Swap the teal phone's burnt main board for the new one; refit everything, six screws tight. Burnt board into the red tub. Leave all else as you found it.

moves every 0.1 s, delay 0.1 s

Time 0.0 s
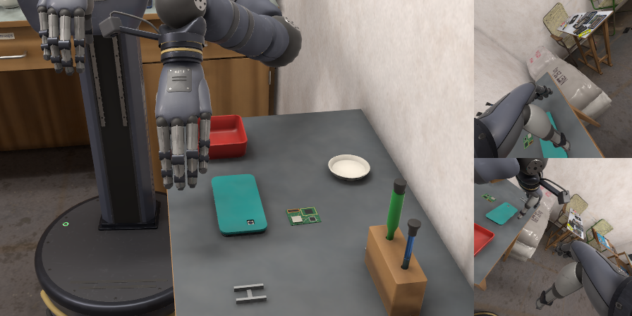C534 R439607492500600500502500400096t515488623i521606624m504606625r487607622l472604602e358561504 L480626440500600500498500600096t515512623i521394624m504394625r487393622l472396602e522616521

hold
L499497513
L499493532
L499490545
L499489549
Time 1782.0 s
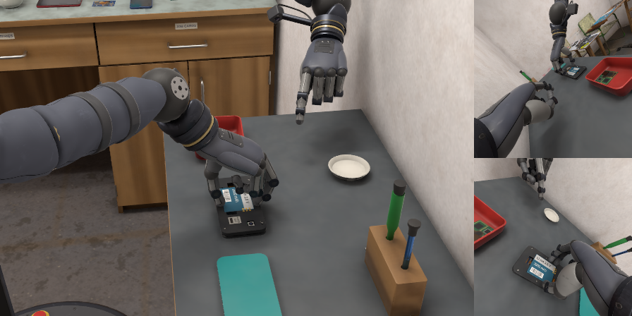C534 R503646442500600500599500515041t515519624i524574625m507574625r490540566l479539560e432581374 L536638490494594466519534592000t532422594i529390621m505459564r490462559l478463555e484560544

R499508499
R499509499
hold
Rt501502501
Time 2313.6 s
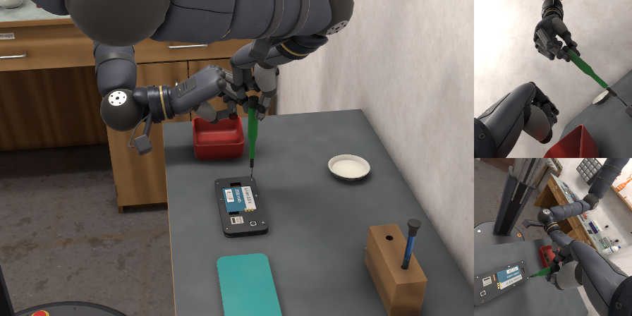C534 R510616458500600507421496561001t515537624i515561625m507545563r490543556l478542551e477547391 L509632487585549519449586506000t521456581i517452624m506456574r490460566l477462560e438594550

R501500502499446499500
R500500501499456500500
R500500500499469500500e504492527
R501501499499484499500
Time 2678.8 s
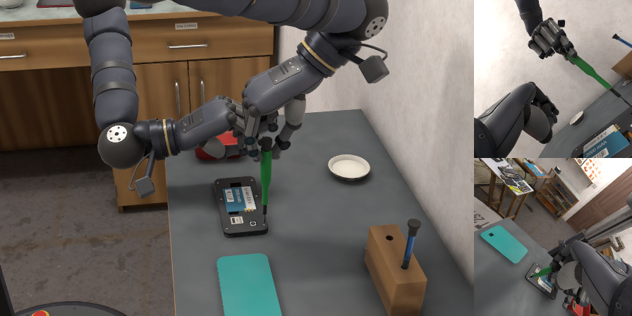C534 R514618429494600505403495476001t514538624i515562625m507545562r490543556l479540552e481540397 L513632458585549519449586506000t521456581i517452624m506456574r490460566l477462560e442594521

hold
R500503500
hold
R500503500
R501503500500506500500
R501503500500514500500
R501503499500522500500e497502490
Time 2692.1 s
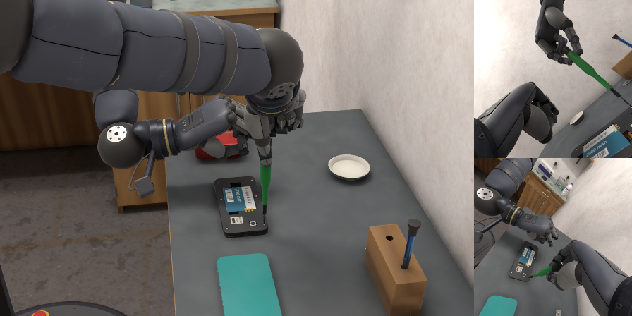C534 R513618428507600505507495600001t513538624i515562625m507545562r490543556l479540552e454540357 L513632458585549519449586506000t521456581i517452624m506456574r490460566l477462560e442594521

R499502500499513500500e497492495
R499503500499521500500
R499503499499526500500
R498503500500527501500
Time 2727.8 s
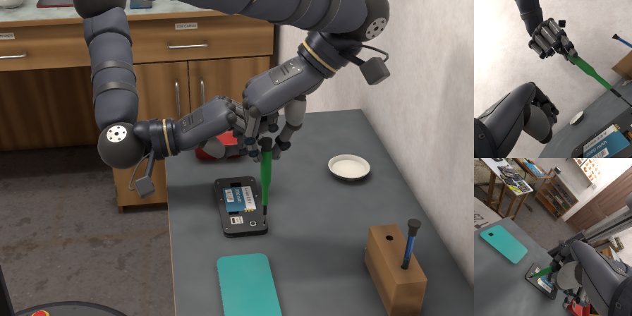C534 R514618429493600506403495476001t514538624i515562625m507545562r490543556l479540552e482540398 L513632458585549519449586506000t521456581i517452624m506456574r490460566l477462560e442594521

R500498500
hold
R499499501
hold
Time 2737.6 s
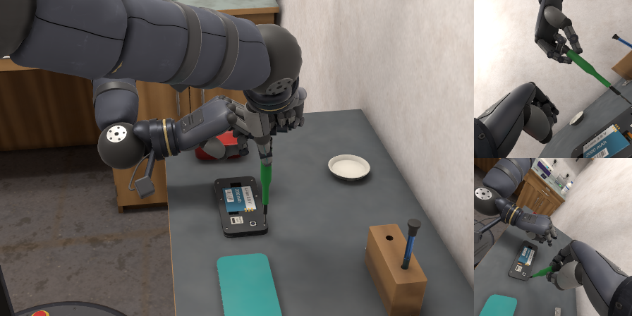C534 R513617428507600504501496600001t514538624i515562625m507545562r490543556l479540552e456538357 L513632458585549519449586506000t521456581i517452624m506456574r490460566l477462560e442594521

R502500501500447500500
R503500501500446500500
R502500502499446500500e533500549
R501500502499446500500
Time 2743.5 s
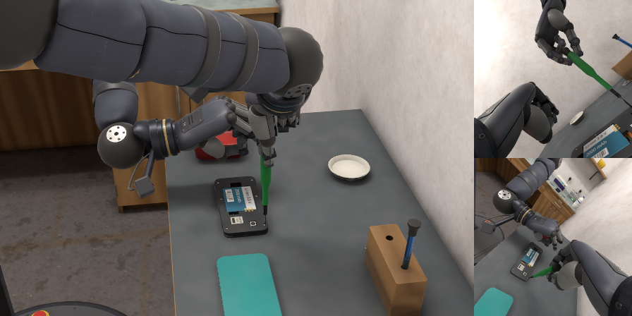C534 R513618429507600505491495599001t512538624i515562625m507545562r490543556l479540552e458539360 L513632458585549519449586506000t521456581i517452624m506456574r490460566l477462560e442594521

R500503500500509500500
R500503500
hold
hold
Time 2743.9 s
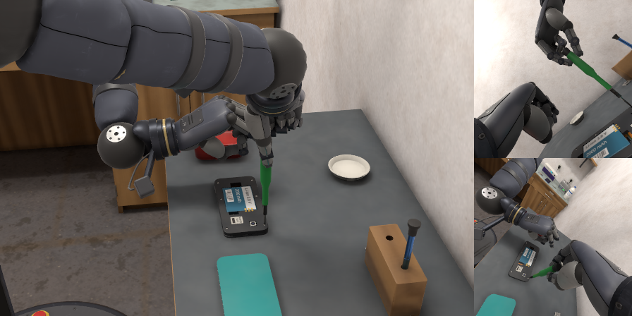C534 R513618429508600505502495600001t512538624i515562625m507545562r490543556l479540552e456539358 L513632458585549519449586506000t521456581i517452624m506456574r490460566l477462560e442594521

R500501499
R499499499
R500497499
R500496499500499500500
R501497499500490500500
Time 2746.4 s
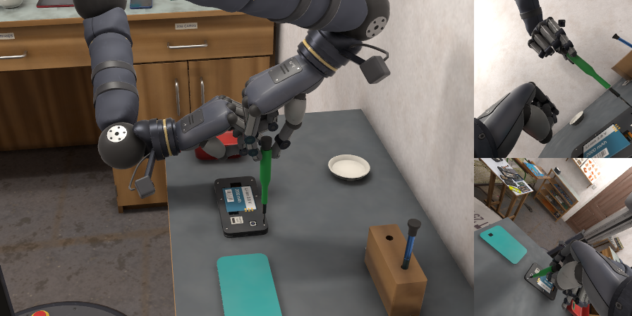C534 R514617429493600506403495476001t513538624i515562625m507545562r490543556l479540552e482539397 L513632458585549519449586506000t521456581i517452624m506456574r490460566l477462560e442594521

R500498500499500499500t503511497i502490497m500499510r500498508l500499505
Rt503519493i503482494m500500505r500499504l500500502
Rt503522491i504479492m500500497r500500497l501500497
Rt502522491i503478492m500500497r500500497l501501497
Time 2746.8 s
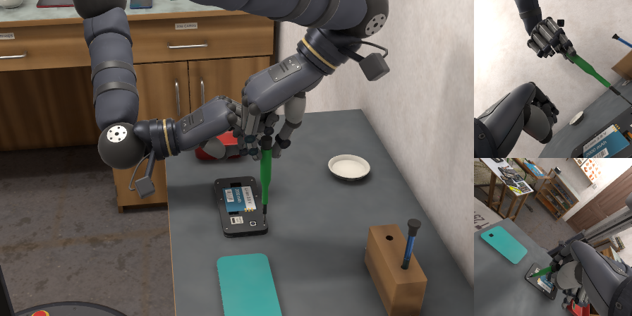C534 R514617429494600505403495476000t514538624i516563625m507544571r490541563l479539557e482539397 L513632458585549519449586506000t521456581i517452624m506456574r490460566l477462560e442594521

Rm500500497r500500497l501501498
Rm500500497r500500497l500501498
Rl500500498
Rm500500497r500501497l500500498
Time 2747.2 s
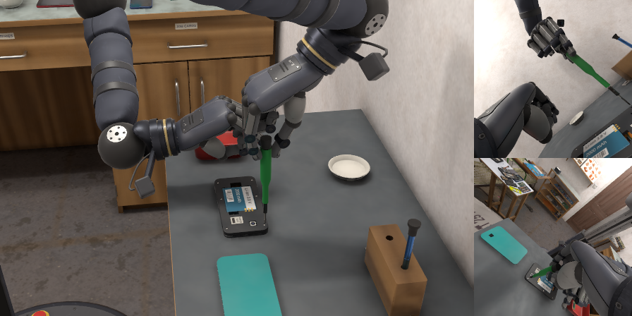C534 R514617429494600505403495476000t514538624i515563625m507544567r490541560l479540554e482539397 L513632458585549519449586506000t521456581i517452624m506456574r490460566l477462560e442594521

hold
hold
Rm500501498r499501499l500501499
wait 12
R500500500500500501500
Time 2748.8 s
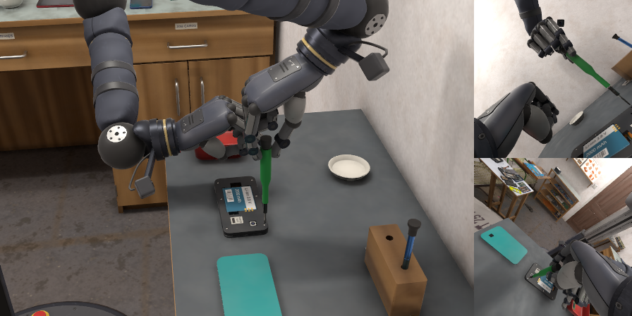C534 R514617429494600505403495476000t514538624i515563625m507545563r490542556l478541551e482539397 L513632458585549519449586506000t521456581i517452624m506456574r490460566l477462560e442594521

R500501501
R500502501501500501500
hold
R500500500500500500500
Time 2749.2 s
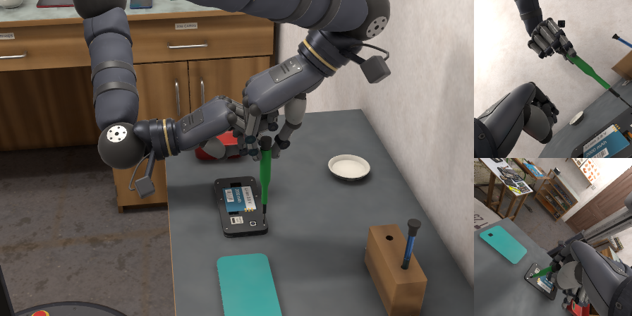C534 R514617429493600506403494476000t514538624i515563625m507545563r490542556l478541551e482539398 L513632458585549519449586506000t521456581i517452624m506456574r490460566l477462560e442594521

hold
hold
R500499499
hold
R500500499
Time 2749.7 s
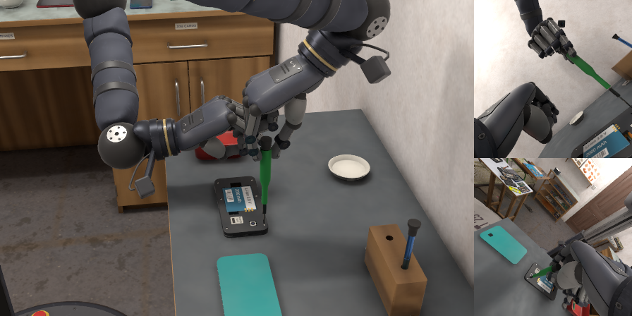C534 R514617429493600505403494476000t514538624i515563625m507545563r490542556l478541551e482539398 L513632458585549519449586506000t521456581i517452624m506456574r490460566l477462560e442594521

R500501500
R500501500
hold
hold
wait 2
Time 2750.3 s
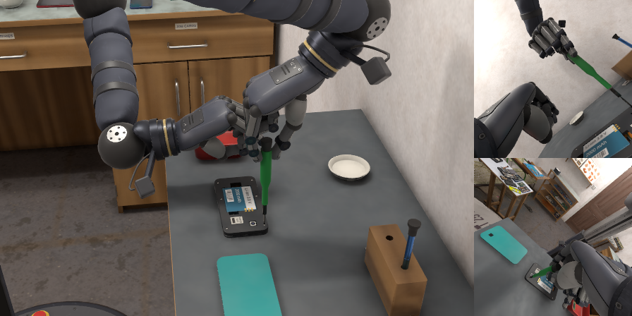C534 R514618429493600505403494476000t514538624i515563625m507545563r490542556l478541551e482539398 L513632458585549519449586506000t521456581i517452624m506456574r490460566l477462560e442594521

Rt501521491i504478491r500501499
hold
hold
hold
Rt505521492l500501500
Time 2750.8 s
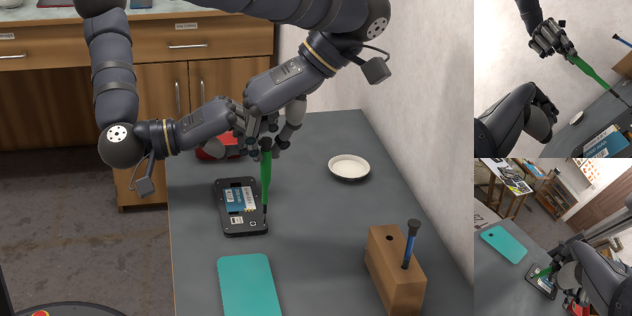C534 R514618429493600505403494476000t511538624i515562625m507545563r490543556l478541551e482539398 L513632458585549519449586506000t521456581i517452624m506456574r490460566l477462560e442594521

hold
hold
R500499501
hold
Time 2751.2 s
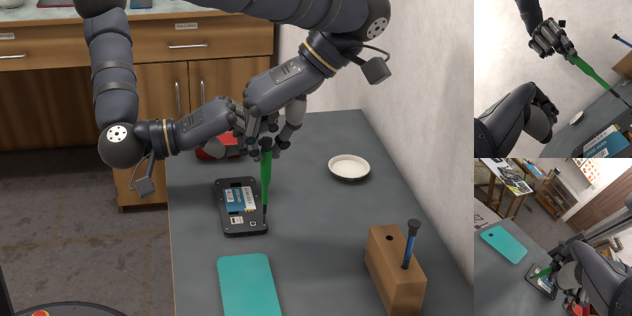C534 R514618429493600505403494476001t512538624i515562625m507545563r490543556l478542551e482539398 L513632458585549519449586506000t521456581i517452624m506456574r490460566l477462560e442594521

R500499500
hold
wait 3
R500499499
R501500499
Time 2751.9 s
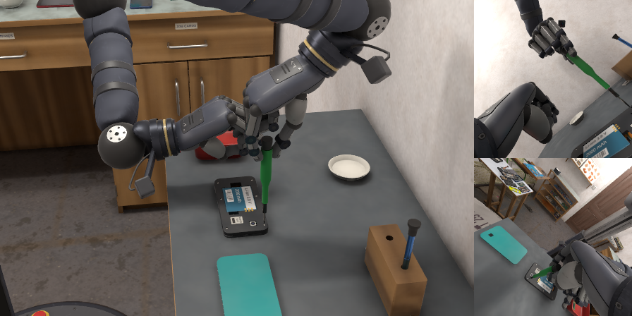C534 R514617429493600505403494476001t512538624i515562625m507545563r490543556l478542551e482539398 L513632458585549519449586506000t521456581i517452624m506456574r490460566l477462560e442594521

hold
R500501500
hold
hold
Rt506522491i504479492
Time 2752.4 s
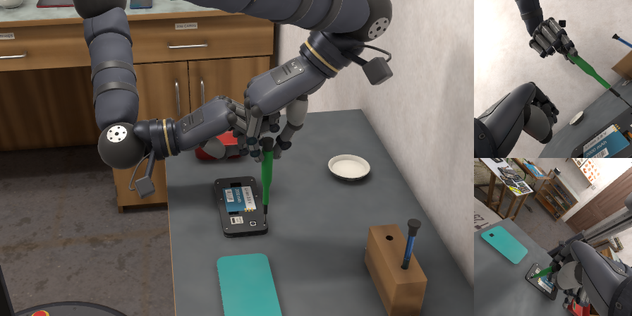C534 R514618429493600505403494476001t512538624i515562625m507545563r490543556l478542551e482539398 L513632458585549519449586506000t521456581i517452624m506456574r490460566l477462560e442594521

hold
R499500500
hold
hold
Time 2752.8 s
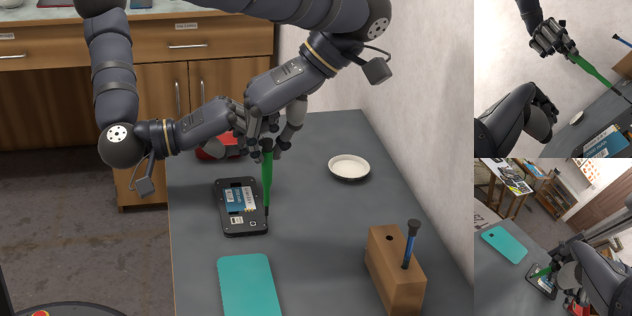C534 R514618429493600505403494476000t513538624i517562625m507545563r490543556l478542551e482539398 L513632458585549519449586506000t521456581i517452624m506456574r490460566l477462560e442594521

hold
R499499502
R498498503
R498499502
R499501500
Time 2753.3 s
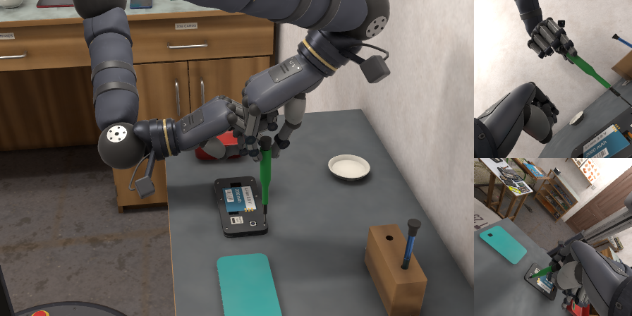C534 R513617430493600505403494476000t513538624i517562625m507545563r490543556l478542551e482539398 L513632458585549519449586506000t521456581i517452624m506456574r490460566l477462560e442594521

hold
hold
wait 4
Rt506522491
R500500501
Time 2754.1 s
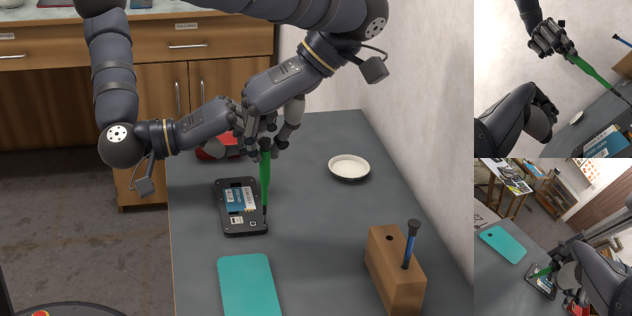C534 R513618429493600505403494476000t513538624i517562625m507545563r490543556l478542551e482540398 L513632458585549519449586506000t521456581i517452624m506456574r490460566l477462560e442594521

hold
hold
hold
R500498500
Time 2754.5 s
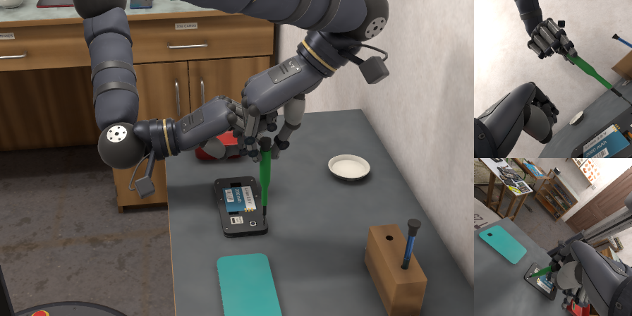C534 R513618430493600505403494476001t515538624i517562625m507545563r490543556l478542551e482540398 L513632458585549519449586506000t521456581i517452624m506456574r490460566l477462560e442594521

hold
hold
hold
R500499499501500500500
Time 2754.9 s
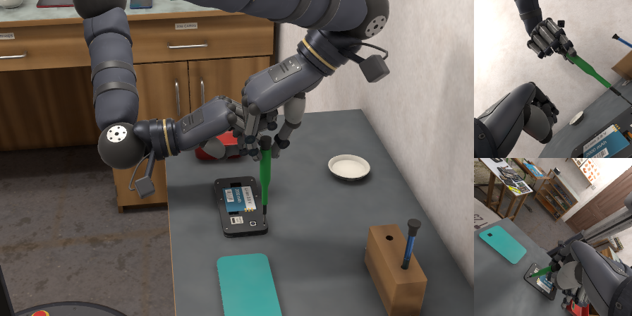C534 R514617430493600505403494476001t515538624i517562625m507545563r490543556l478542551e482539398 L513632458585549519449586506000t521456581i517452624m506456574r490460566l477462560e442594521

R501499499502500501500
R501500499
hold
hold
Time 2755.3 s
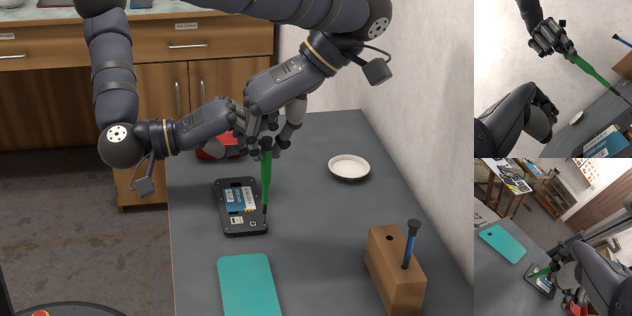C534 R514617429492599507403494476001t515538624i517562625m507545563r490543556l478542551e482540398 L513632458585549519449586506000t521456581i517452624m506456574r490460566l477462560e442594521

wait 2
R500500501
hold
R500501500
hold
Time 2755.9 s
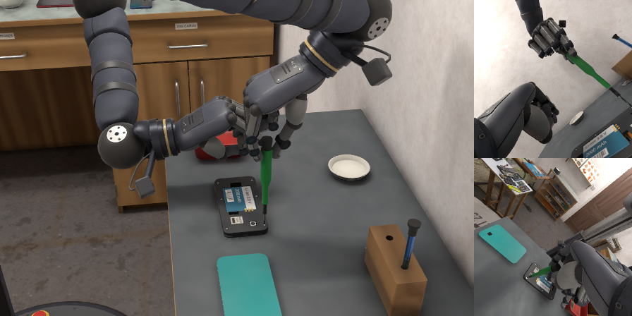C534 R514617430492599507403494476001t515538624i517562625m507545563r490543556l478542551e482540398 L513632458585549519449586506000t521456581i517452624m506456574r490460566l477462560e442594521

hold
hold
hold
R500500501
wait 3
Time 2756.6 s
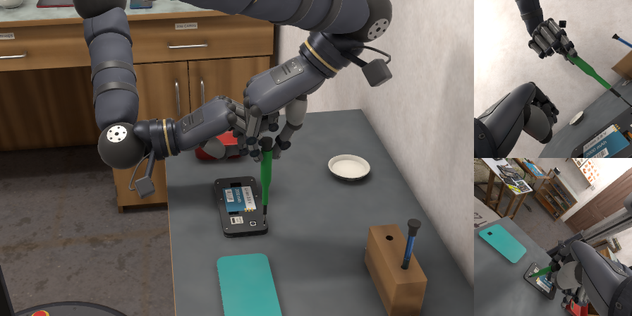C534 R514618430492599507403494476001t515538624i517562625m507545563r490543556l478542551e482540398 L513632458585549519449586506000t521456581i517452624m506456574r490460566l477462560e442594521

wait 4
R500501500
hold
R499501500
hold
R500501500
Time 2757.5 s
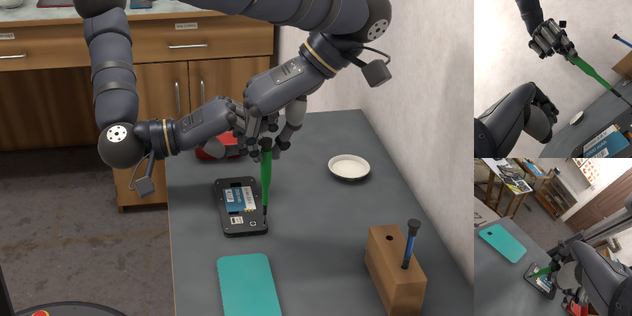C534 R514618430492599507403494476001t515538624i517562625m507545563r490543556l478542551e482540398 L513632458585549519449586506000t521456581i517452624m506456574r490460566l477462560e442594521

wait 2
R500499500
R500498500
hold
R499499500
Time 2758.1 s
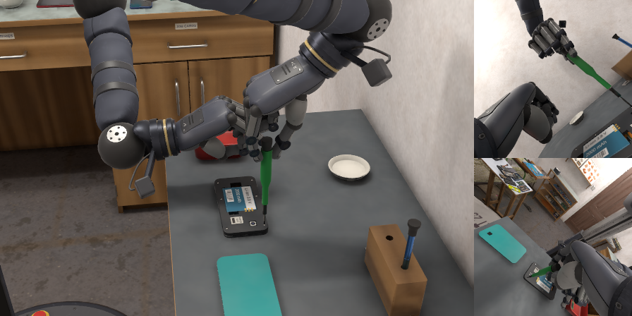C534 R514617430492599507403494476001t515538624i517562625m507545563r490543556l478542551e482540398 L513632458585549519449586506000t521456581i517452624m506456574r490460566l477462560e442594521

hold
hold
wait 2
R501500500t506522491
hold
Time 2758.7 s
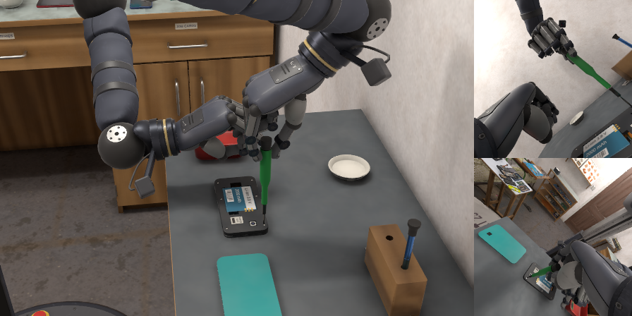C534 R514617430492599507403494476001t515538624i517562625m507545563r490543556l478542551e482540398 L513632458585549519449586506000t521456581i517452624m506456574r490460566l477462560e442594521

hold
hold
hold
R500500501t502522491
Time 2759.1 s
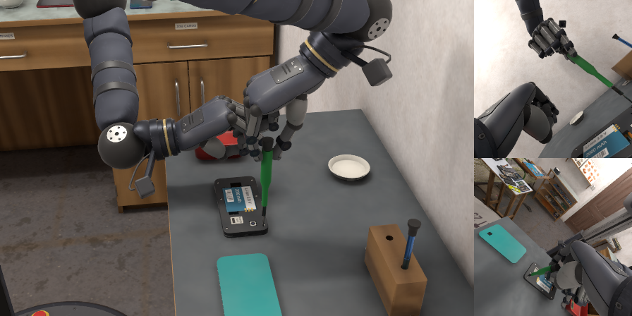C534 R514617430492599507403494476001t518538624i517562625m507545563r490543556l478542551e482540398 L513632458585549519449586506000t521456581i517452624m506456574r490460566l477462560e442594521

hold
hold
hold
hold
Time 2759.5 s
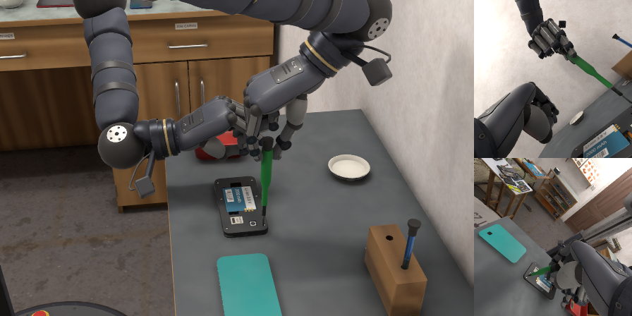C534 R514617430492599507403494476001t517538624i517562625m507545563r490543556l478542551e482540398 L513632458585549519449586506000t521456581i517452624m506456574r490460566l477462560e442594521

R499499500
hold
R500499500
Rt501522491
hold
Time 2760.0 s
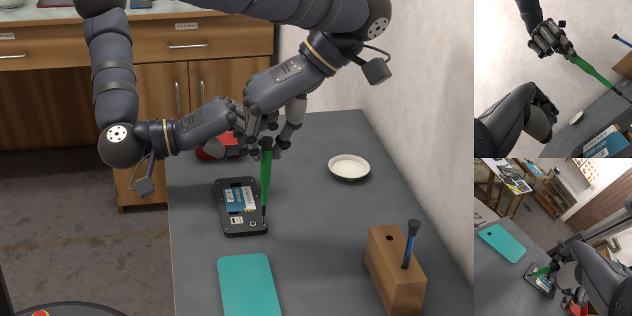C534 R514617430492599507403494476001t517538624i517562625m507545563r490543556l478542551e482540398 L513632458585549519449586506000t521456581i517452624m506456574r490460566l477462560e442594521

R500500500501500500500
R499500499502500499500
R498499499503500497500
R499499499
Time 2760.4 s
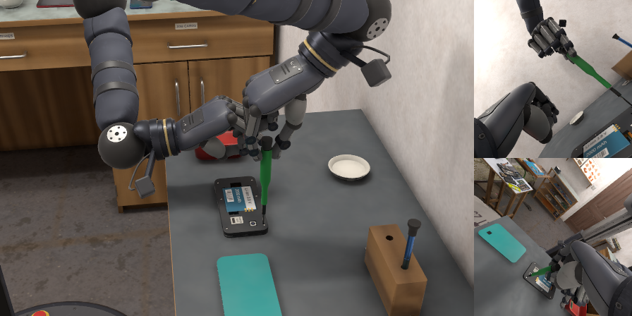C534 R514617430493599509403495476001t516538624i517562625m507545563r490543556l478542551e481540397 L513632458585549519449586506000t521456581i517452624m506456574r490460566l477462560e442594521

hold
R500500500501500500500
hold
hold
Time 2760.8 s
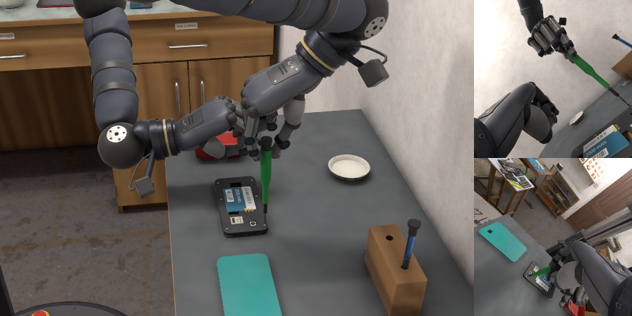C534 R514617430495599511403497476001t516538624i517562625m507545563r490543556l478542551e481539394 L513632458585549519449586506000t521456581i517452624m506456574r490460566l477462560e442594521

hold
R500500500499500501500
R500500501498500501500
hold
Rt501522491
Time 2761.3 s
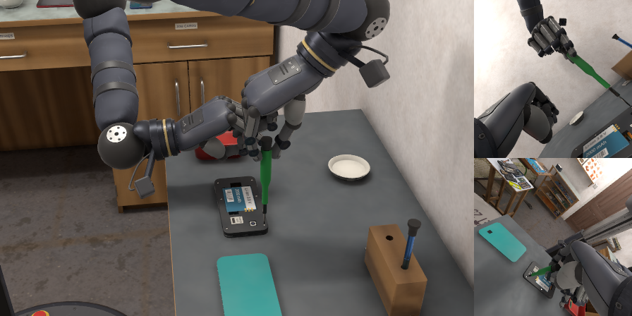C534 R514617430494599510403496476001t516538624i517562625m507545563r490543556l478542551e481540396 L513632458585549519449586506000t521456581i517452624m506456574r490460566l477462560e442594521

hold
R500500499
hold
hold
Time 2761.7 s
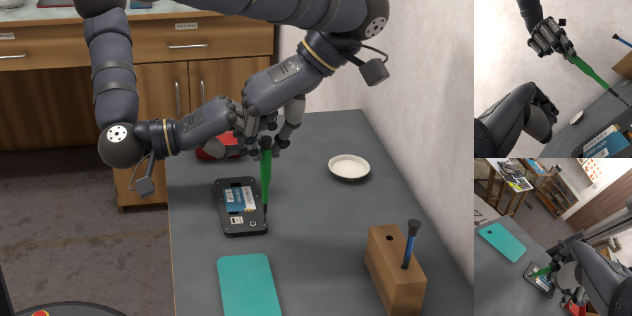C534 R514617430494599509403496476001t515538624i517562625m507545563r490543556l478542551e481540396 L513632458585549519449586506000t521456581i517452624m506456574r490460566l477462560e442594521

hold
hold
hold
hold
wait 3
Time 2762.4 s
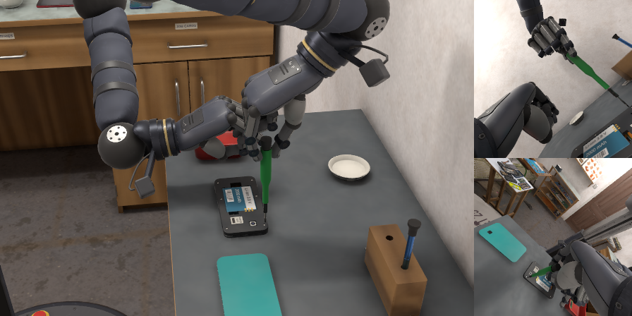C534 R514617430494599509403496476000t515538624i517562625m507545563r490543556l478542551e481540396 L513632458585549519449586506000t521456581i517452624m506456574r490460566l477462560e442594521

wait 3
R500499500499500501500
R500499500498500502500
R500500501
hold
hold
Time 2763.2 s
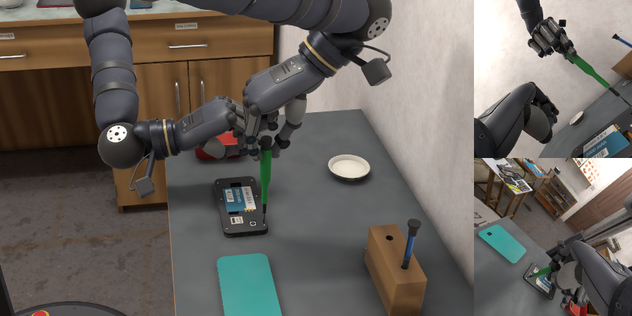C534 R514617430492599508403494476000t515538624i517562625m507545563r490543556l478542551e481540397 L513632458585549519449586506000t521456581i517452624m506456574r490460566l477462560e442594521

hold
R500501500
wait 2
R500500500
hold
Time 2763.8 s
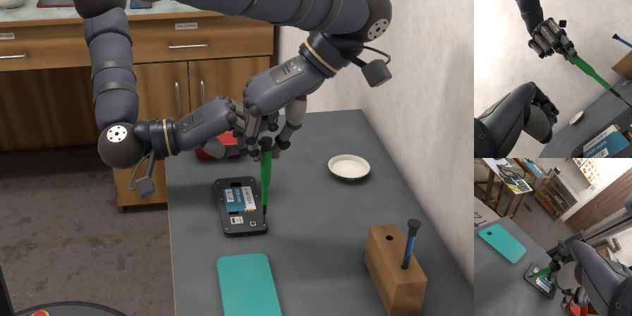C534 R514618430492599508403494476000t515538624i517562625m507545563r490543556l478542551e481540398 L513632458585549519449586506000t521456581i517452624m506456574r490460566l477462560e442594521

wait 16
Rt504522491
hold
hold
hold
R501499500
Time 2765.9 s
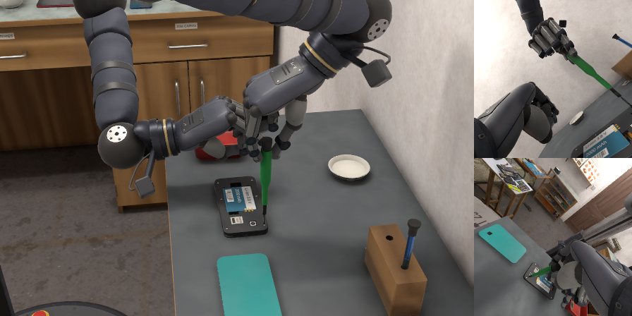C534 R514618430492599508403494476001t515538624i517562625m507545563r490543556l478542551e481540398 L513632458585549519449586506000t521456581i517452624m506456574r490460566l477462560e442594521

hold
R500500500
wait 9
R500499501
hold
hold
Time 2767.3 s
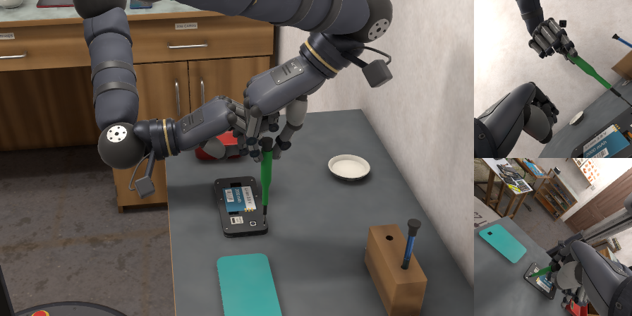C534 R514617430492599508403494476001t515538624i517562625m507545563r490543556l478542551e482540398 L513632458585549519449586506000t521456581i517452624m506456574r490460566l477462560e442594521

R500500500
hold
hold
R500501500
R499503500
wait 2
